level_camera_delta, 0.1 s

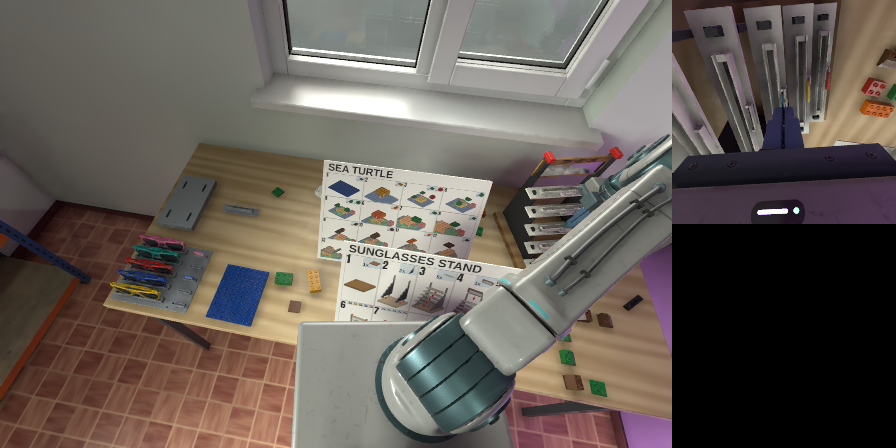R 634 721 468, -14 99 -1, 9 0 -100, 1. Base. Head 0 57. Camera 870, 0 84 54, 100 0 0

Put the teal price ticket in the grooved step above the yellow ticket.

R500506501500500500499 B500500500 E499500
